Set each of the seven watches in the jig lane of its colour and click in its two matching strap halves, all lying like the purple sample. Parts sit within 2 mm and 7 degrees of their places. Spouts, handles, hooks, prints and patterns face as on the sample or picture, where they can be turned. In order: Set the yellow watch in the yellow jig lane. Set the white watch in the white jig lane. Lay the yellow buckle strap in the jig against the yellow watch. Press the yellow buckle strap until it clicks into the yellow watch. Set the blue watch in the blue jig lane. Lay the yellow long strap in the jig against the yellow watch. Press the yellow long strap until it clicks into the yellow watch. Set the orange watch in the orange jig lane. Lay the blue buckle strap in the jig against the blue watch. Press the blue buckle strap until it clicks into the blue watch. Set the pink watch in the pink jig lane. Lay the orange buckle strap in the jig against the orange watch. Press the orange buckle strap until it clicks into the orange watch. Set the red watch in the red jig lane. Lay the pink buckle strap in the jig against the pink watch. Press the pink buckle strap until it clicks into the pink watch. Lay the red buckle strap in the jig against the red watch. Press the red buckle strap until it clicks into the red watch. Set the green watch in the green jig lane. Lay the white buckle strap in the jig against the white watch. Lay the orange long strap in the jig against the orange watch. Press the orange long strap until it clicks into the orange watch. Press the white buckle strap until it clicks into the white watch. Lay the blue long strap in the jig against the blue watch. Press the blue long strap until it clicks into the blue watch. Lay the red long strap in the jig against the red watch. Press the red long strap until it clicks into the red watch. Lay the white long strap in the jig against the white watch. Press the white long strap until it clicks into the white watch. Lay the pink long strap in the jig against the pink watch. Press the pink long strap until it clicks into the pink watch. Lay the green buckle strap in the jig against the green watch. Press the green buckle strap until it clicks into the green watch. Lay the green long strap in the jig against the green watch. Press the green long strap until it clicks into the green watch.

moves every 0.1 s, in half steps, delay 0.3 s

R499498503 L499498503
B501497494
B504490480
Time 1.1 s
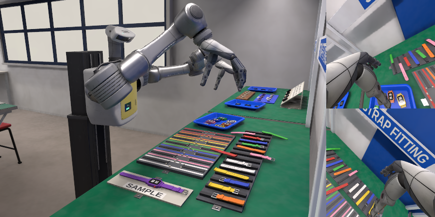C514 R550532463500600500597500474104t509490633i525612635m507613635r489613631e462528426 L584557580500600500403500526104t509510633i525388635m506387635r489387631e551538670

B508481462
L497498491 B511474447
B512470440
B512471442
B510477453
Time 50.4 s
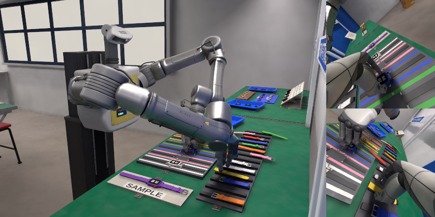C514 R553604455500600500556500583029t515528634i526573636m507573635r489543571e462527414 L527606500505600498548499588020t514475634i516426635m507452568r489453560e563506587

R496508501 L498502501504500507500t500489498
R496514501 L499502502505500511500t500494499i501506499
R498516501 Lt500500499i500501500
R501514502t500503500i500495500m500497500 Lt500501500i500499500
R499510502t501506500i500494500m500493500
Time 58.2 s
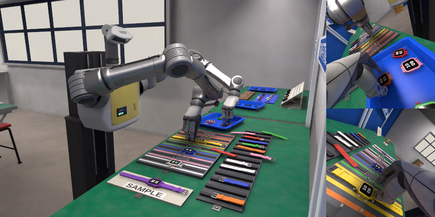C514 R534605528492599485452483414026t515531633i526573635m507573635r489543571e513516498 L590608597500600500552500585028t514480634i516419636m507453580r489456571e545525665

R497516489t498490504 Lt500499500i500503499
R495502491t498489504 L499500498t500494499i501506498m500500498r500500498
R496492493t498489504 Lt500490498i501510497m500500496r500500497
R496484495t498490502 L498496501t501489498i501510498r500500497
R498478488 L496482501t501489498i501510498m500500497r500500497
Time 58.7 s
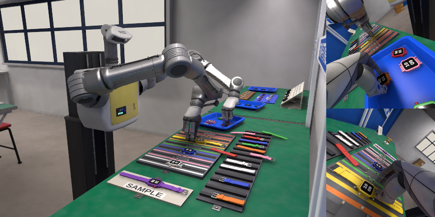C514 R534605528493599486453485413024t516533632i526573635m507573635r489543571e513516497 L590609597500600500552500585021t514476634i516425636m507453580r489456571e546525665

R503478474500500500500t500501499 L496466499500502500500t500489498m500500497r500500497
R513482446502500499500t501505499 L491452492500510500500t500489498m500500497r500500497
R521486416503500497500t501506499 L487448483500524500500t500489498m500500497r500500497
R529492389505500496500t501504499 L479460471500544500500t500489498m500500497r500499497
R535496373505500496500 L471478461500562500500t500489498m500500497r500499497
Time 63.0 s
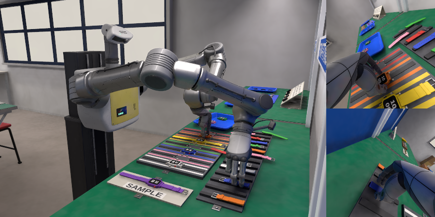C514 R562606435500600500451500413029t515528634i526573635m507573635r489543571e497519446 L552606542504600497452499412020t514475634i516426635m507452568r489453560e566514586

Rt500500499i500499500m500499500 L498502501505498509500t500495499i500505499
R498498501t500505499i500498499m500498499 Lt500500499i500500501
Rt501509497i499496498m500497498r500500497 L498500501t500501500i500499500
Rt501512497i499495498m500496498
Rt501510497r500500497 Lt500501500i500500499
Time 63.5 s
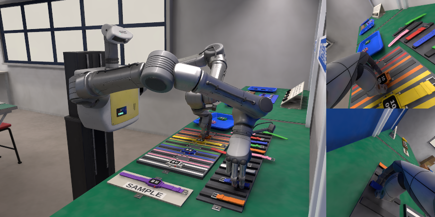C514 R562608435500600500451500413018t516533634i526567636m507567636r489543571e497520446 L552607543499600499453499412020t514475634i516426635m507452568r489453560e567515587

Rt500509498r500500497 Lt500501500i500499500
Rt500509498r500500497 Lt499503500i500496500
Rt500509498r500501497 Li500497500
Rt500509497m500495498r500501497 Lt500501500i500497500m500501504r500502504
Rt500509497r500501497 Lm500500506r500501505
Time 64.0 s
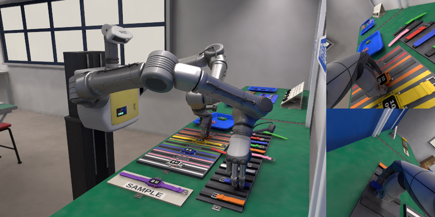C514 R562608435500600500451500413016t516535634i525567635m507567635r489543567e497520446 L552607543499600499453499412023t514477634i516424635m507452568r489453560e567515587

Rt500509497r500501497 Lm500500506r500501506
Rt500509498 Li500499500m500500507r500501506
R496490501500502500500t500509498r500501498 L498496501
R497478503500504500500t500509498r500502499 L498494501m500501504r500502504
R495462510500514500500t500510497 L498486501m500500502
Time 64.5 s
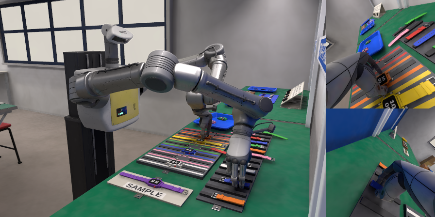C514 R562608435500600500451500413016t516535634i525567635m507567635r489545562e497520446 L552607543499600499453499412027t514479634i516420635m507452574r489454565e567515587

R491452519500528500500t500510497 L498476501
R484458532502548501500t500510497 L497472505500496500500
R480474544502568501500t500509497 L499476511500490500500
R478490551503582503500t500509497 L504480522500474500500
R475498557503590503500t500509497 L508484535500456500500
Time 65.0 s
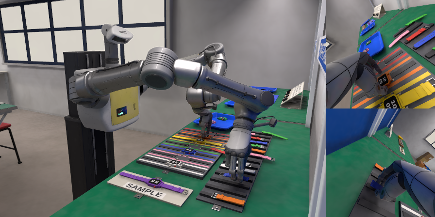C514 R561602437500600500443500418016t516535634i525567635m507567635r489547560e497518447 L552605543499600499453499412027t514479634i516419635m507453580r489457571e567514588

R474500558502594501500t500509498 L513490550500438500500e505506553
R472500559504596501500t500509498 L515494562500424500500e506510569
R472500559504596501500t500510498 L517496570500414500500e504514584
R472500559504596501500t500510497 L517498572501412502500e500518592
R470500559506596500500t500510497e461510445 L518500574501412502500e495520595
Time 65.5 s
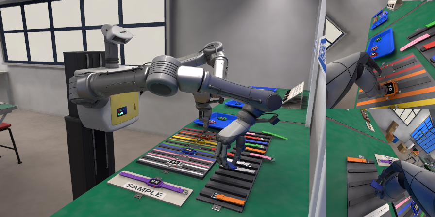C514 R556598450500600502403501476016t516535634i525567635m507567635r489547560e500525449 L554600550500600499481499402027t514479634i516419635m507453580r489457571e567513596

R470500559506596498500t500510497 L518500574500410500500e488516600
R470500559506598498500t500509497 L516498575502410499500
R470500559505598496500t500509497 L516498573500412500500
R472498559505596496500t500509497 L517498572501412502500
R472498561505596496500t500510497 L517500572501412502500
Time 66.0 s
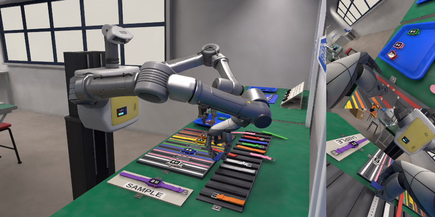C514 R550598465503600503418501557016t516535634i525567635m507567635r489547560e492527436 L559600568500600499556499417027t514479634i516419635m507453580r489457571e566516621

R472498561505596494500t500510497 L518500574500412500500
R472498559503596495500t500509497e437458471 L517498572500412500500e441502595
R472504554503588495500t500509497e455450489 L517498572500410500500
R477516549503574495500t500509498e478452504 L517498572500410500500
R484526536503554495500t500509498e500464513 L517498570500416500500
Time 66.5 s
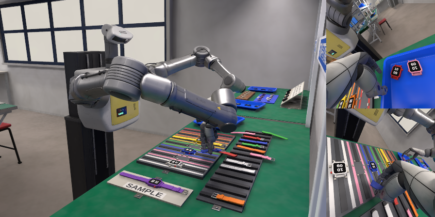C514 R544599480507600499489502599016t516535634i525567635m507567635r489547560e473522421 L564600587500600500599500483027t514479634i516419635m507453580r489457571e555519650

R488530522501536498500t500509498 L515498564500422500500
R493522511501520498500t500510497 L513504550500434500500
R494510502t500510497i500496499 L507512538500452500500
Rt500510497 L505518524499470498500
R498500499t500509497 L501522510499486498500
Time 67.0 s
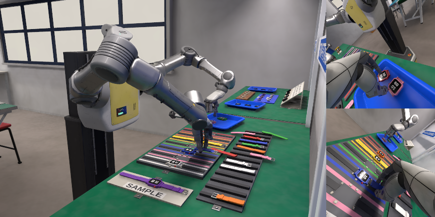C514 R539603491508600495546501589016t516535634i525566635m507566635r489547560e468510423 L569600605500600500582500558027t514479634i516419635m507453580r489457571e536519672

Rt500509498 L499518502
Rt500509498
Rt500509498
Rt500510497 L496498499
Rt500510497
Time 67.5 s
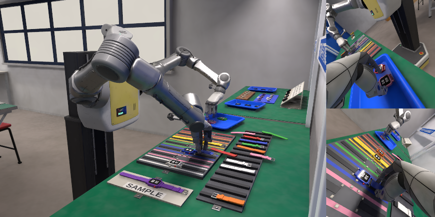C514 R539605491509600495549500587016t516535634i526567635m507567635r489547560e468509423 L570605611500600500564501576027t514479634i516419635m507453580r489457571e530520677

R495498506t500510497
R494500514501500496500t500509497
R493502519t500509497
R495502510t500509497
R499504502t500509498
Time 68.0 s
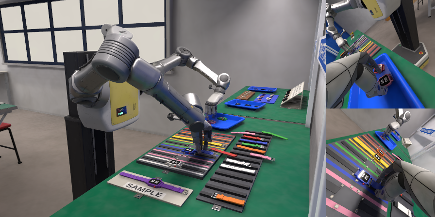C514 R539605492509600495549500587016t516535634i526567635m507567635r489547560e469509423 L570605611500600500565500576027t514479634i516419635m507453580r489457571e530520677

R499506498t500509498
R498506499t500509498
R495504497t500510497
Rt500510497
Rt500510497
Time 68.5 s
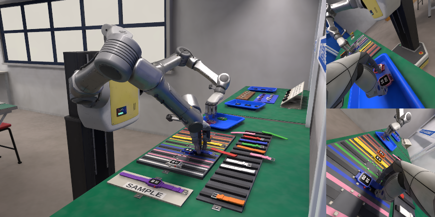C514 R538606494511599495549499587016t516535634i526567635m507567635r489547560e470509424 L570605611500600500565500576027t514479634i516419635m507453580r489457571e530520677

R498500499t500505499i499498500m500498500
R498502501t500499500i500499500m500499500
Ri500501500m500501500
Rt500499500
R498492499i500502500
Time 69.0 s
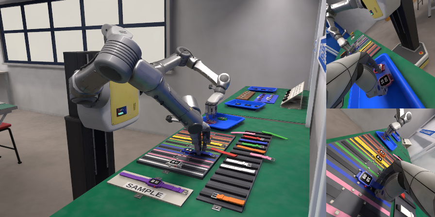C514 R538607494511599495549499587016t516535634i526567635m507567635r489547560e470510424 L570605611500600500565500576027t514479634i516419635m507453580r489457571e530520677

R498482499t500499500i500502500m500501500
R498476507506498500500t499496500i500504500m500504500
R495474518517498501500
R494482523523498501500r500498504
R495496525526498503500i500501500m500502500r500499505
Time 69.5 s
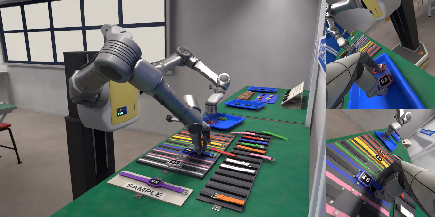C514 R538606494511599495549499587020t516533634i526569635m507568635r489547560e470509424 L570605611500600500565500576027t514479634i516419635m507453580r489457571e530520677

R494506521521500502500t500499500i500501500r500499506 L500502500
R491512513513500500500r500499506 L501508502
R490514507 L501512502
R491520505502500499500r500498504 L498516501
R492524502 L498514499t500497500i500503500
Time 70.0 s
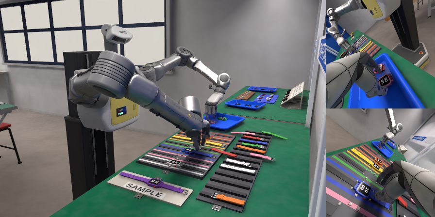C514 R537603500508599513548485586028t515529634i526572635m507573635r489546565e466521418 L570605611500600500565500576027t514479634i516419635m507453580r489457571e530520677

R492532502 L498510499t501496500i500504500
R493536504 L500506500i500504500
Rt499497502 L500502500t501497500i500504500
R493526506 Lt501497500i500504500
R495512506t499495503 Lt500501500i499500500
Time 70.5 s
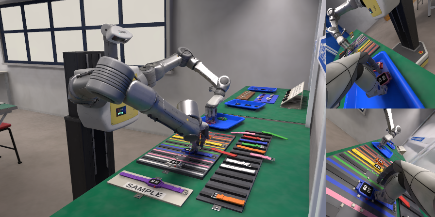C514 R537605500509599514548483586027t515530633i526573635m507573635r489543571e466523417 L570609611500600500565500576023t514477634i516422635m507453580r489457571e532521676

R497500503 Lt500497499i500504499
R497488503t499495502 Lt500493498i501508498m500500497r500499497
R499482496504496499500 L498490499t501489498i502511498r500500497
R500476487502488499500 L496476499t500490498m500500496r500500497
R502478472500474500500t500501499 L493460492502498499500t500490498m500500497r500500497
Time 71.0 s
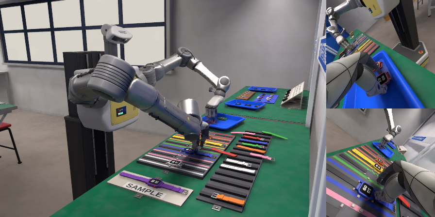C514 R537605501508599514548484586027t515530634i526573635m507573635r489543571e467522418 L571610612500600500565500576021t514475634i516424635m507453580r489457571e532521676

R505484455498456501500t500502499 L490450480t500490499i501510498m500500497r500500497
R510490436496438501500 L481454458500498500500t501490499m500500497r500500497
R514496421496422501500 L472470433t501490498m500500497r500499497
R516498414496412501500 L460486410500496500500t501490498m500500497r500499497
R517500411494408500500 L455494390500494500500t501490498m500500497r500499497
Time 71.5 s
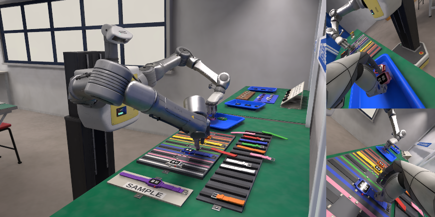C514 R537600496505599515531484594030t515527635i526573635m507573635r489543571e465526416 L570603610500600500564500577019t515474633i517425635m507453574r489456566e530520677

R515500412493406498500 L447496380498494501500t501490498m500500497r500499498e553492453
R515498412493406498500 L446498374498494501500t501490498m500499497
R513498412491408498500 L446498374498494501500t501490498r500498499
R513498411491406498500 L444498375498494501500
R513496412493406496500 L446498374e569488408
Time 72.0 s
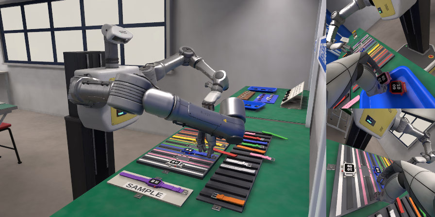C514 R541600474496599512458487590029t515528635i526573635m507573635r489543571e479533423 L560599586500600501561499579019t515474634i517425635m507453570r489455561e537519671

R513496412493408496500e548472561 L446498374498494499500
R513496411494406493500e538460551 L445498372498494499500
R512494409494406493500e521462534 L443496373498494499500
R512496409496406495500e506464519 L445498372498494501500
R512496409496406495500 L445498372498494501500
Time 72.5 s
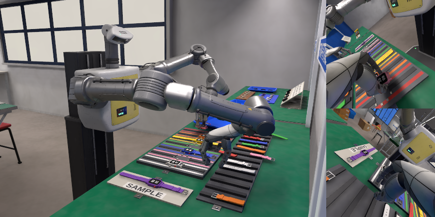C514 R545600451493600505405492530029t515528635i526573635m507573635r489543571e493532437 L547599554500600501558499582019t515474634i517425635m507452568r489453560e554515650

R512496409498406494500 L445500372498494499500
R511494411498408494500 L445498372498494499500
R509498420498418494500 L446498374498494499500
R509504433498432494500 L448500376498494499500
R507512452499450496500 L452506387
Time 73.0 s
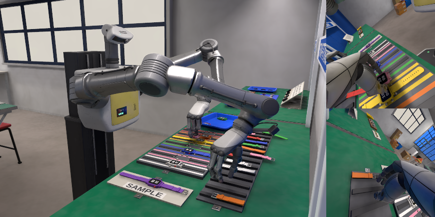C514 R549600428496600500413497451029t515528635i526573635m507573635r489543571e493522439 L534599522500600501553499585019t515474634i517425635m507452568r489453560e565508615

R504516472499470496500 L459514406498496499500
R503514489499484498500 L471520431496496499500
R501504498 L484524459
L492520480498498501500
hold
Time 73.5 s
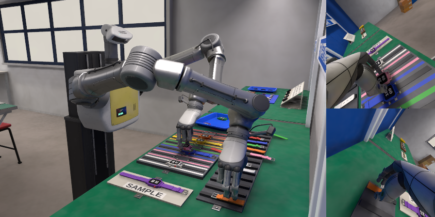C514 R551603412499600501450500413029t515528635i526573635m507573635r489543571e485517433 L521600492500600502550499587019t515474634i517425635m507452568r489453560e561504580

hold
hold
hold
hold
hold
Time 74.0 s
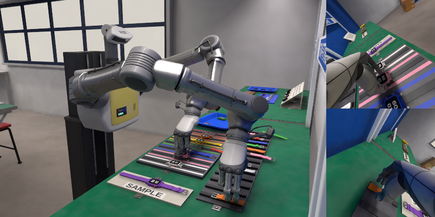C514 R551604412500600500452500412029t515528635i526573635m507573635r489543571e484517432 L519604486500600500549500587019t515474634i517425635m507452568r489453560e560506572

L501498504
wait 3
L499504502496498493500
L499510502492496488500
R499498502 L497512503495496489500
L496510501
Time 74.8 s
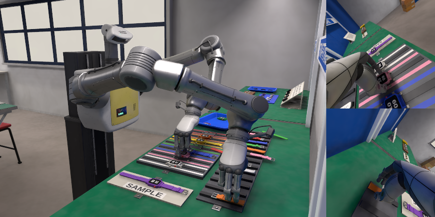C514 R551604412500600500452500412029t515528635i526573635m507573635r489543571e484517432 L519604486500600500549500587019t515474634i517425635m507452568r489453560e560506573

L500504500499500498500
L501502502
R499504502 L499500502502500506500
R497510503 L497500503505500511500t501492499i501507499
R497516503 L499500502505500509500t500497500i500502500
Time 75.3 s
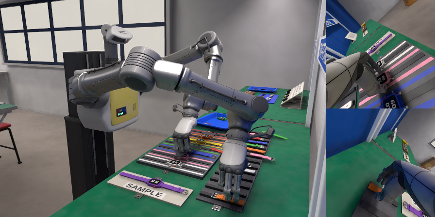C514 R551604412500600500452500412029t515528635i526573635m507573635r489543571e485517432 L519607486506600497547500588019t515474634i517425635m507452568r489453560e557502569

R499516502t501503500i500499500m500498500 Lt500501500i500499500
R497512503t501506500i500495500m500495500 L499500502
R497506503t501506500i500492500 Lt500501500
Rt501505500i500495500m500495500 L499496502t500501500i500499500
Rt501505500i499495500m500495500 L499490502t499503500i500497500
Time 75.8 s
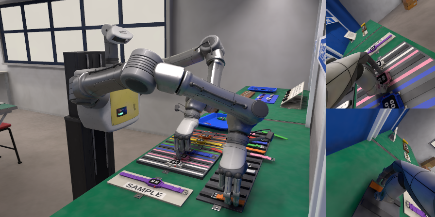C514 R551607412500600500452500412029t515528635i526573635m507573635r489543571e485519432 L519607486501600500547500588021t514475634i517424636m507452568r489453560e559506571

Rt500500499i499500500m500495500 L499480502t499504500i500496500
Rt500505498i499497499m500499499 L499474504t500498500i499502500m500501513r500503511
Rt501510497i499496498m499498498r500501497 L502472514500502500500t501493500i499507500
R499496502t501514496i499494498m499497497r500500497 L509476529500504500500t502489500i500511500
R500484506500504500500t501512497r500500497 L520482554500508500500t500498500i500503500
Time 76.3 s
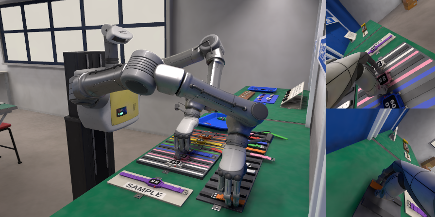C514 R551608412500600500452500412017t516533635i526566636m507566636r489543571e485520432 L519606486501600500547500588026t514478634i517421635m507452568r489453560e559505572

R500470513500508500500t501511497r500500497 L529486581500512500500t500495499i501506499m499500499r500500499e535530596
R503456532500522500500t500511497m500496499r500500497 L539492609500516500500t500501500i500502500m499500500r500501500e538542626
R504450555498538501500t500511497r500500497 L546496626501520502500t500497500i500504500e530548643
R508464583501560502500t500511497r500501497 L551500635501522502500t501497500r500500501e518550651
R510480603502576501500t500510497r500501497 L552500637502520501500t501496500e503548649
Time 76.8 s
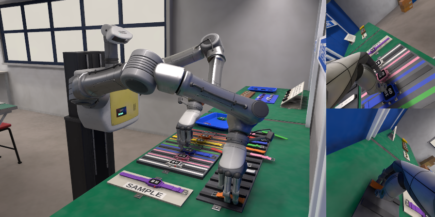C514 R551606413500600501450501413016t516535634i525566635m506567634r489544567e485518433 L523600496501600499551500586014t515471634i516429635m507453580r489456571e563504585

R510494618502586501500t500510497r500501497 L551500635502520499500t500497499i500504499e487542644
R508500625503592503500t500510497 L548500634502522501500t500501500i500501500e474532637
R507502629505596503500t500510497r500501498e542552544 L547500634502522501500t500501500e465526625
R508500629504596501500t500510497 L549500634504520501500t500496499i500503499m500500499r500500499
R508500629504596499500t499510497r500502499 L549500634504520499500t500491498i501508497m500500496r500500497
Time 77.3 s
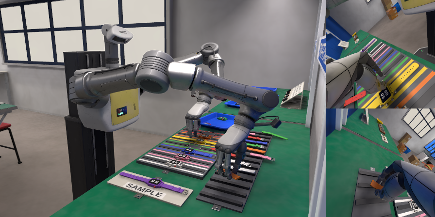C514 R554598434500600501412501452016t516535634i525566635m507567635r489545562e495521442 L536600529501600499565500576007t516466634i517433635m506453580r489457572e565515624

R507500627506596498500t499510497 L549498634504522499500t500499501i500499501m501500500r500501500
R506500625508596498500t499510497 L550498633502522501500t499502501i500499501m500500501r500500501
R508500625508596498500t499510497 L549500629502520501500t499498499i500503499m500500499r500499499
R507500627505596496500t499510497 L546500624504518501500t500502500i500498500m500500501r500499501
R507498629505596496500t499510497 L542500613504518499500i499496501r500500501
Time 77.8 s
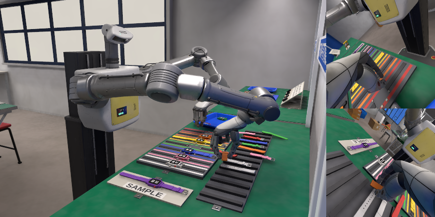C514 R557598468502600502406501534016t516535634i525566635m507567635r489547560e500530447 L548600564501600499578500562000t517461633i517439634m507453578r489457570e552519655

R507496629507598494500t499510497 L533508588504514499500m500500502
R509498629507598494500t499510497 L522518560504510499500
R509498627505596494500t498510497 L512524534504506501500
R508500625505592494500t498510497 L504522513e510500491
R506510611505580494500t498510497 L499514504
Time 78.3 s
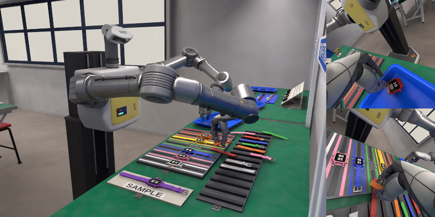C514 R559599500506600500464502593016t516535634i525566635m507567635r489547560e495529440 L560601594500600498587501549005t516465634i517434635m507453580r489456571e540521669

R504522591503566495500t498510497
R502526562501546496500t498510497
R500524535501528496500t498510497m500495498
R498516515t498510497
R497506503501504498500t498510497
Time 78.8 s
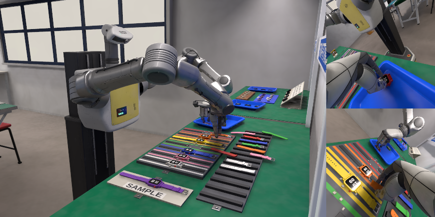C514 R562601529507600496537501593016t516535634i525566635m507567635r489547560e498513451 L562605599500600500588500547006t516465634i517434636m507453580r489456572e540521669

Rt498510497
Rt497510497
R498498501t497510497
Rt497510497
Rt497510497 L497498497
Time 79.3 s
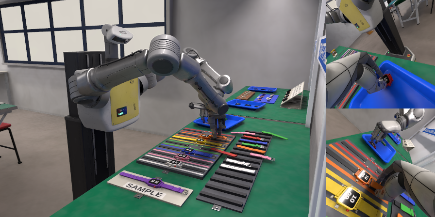C514 R563605534508600495549500587016t516535634i525566635m507567635r489547560e500509458 L562605598500600500588500547006t516465634i517434636m507453580r489456572e541521669

Rt497510497
Rt497510497i500494498
Rt497510497
Rt497510497
Rt497510497i499495499
